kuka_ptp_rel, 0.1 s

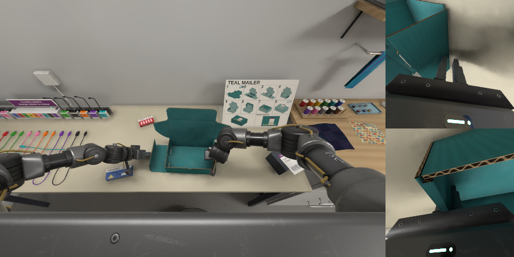R joints 53 18 -97 91 -62 -52 155, 455 -115 22, 31 -2 -95, 5 100 -1, 9. L joints 42 51 -91 93 -14 -9 98, 473 246 32, 36 -52 -77, 27 85 -45, 14. Torso joints 940. Base. Head 0 55. Camera 121 1 785, 57 0 -82, 0 -100 0

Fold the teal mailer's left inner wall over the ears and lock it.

R: PTP_REL {A1 0.02, A2 0.02, A3 -0.01, A4 -0.03, A5 0.06, A6 0.07, A7 -0.07}
R: GRIP(7.9)
L: PTP_REL {A1 0.62, A2 0.22, A3 0.47, A4 -0.21, A5 -0.87, A6 2.99, A7 0.26}
L: GRIP(34.1)
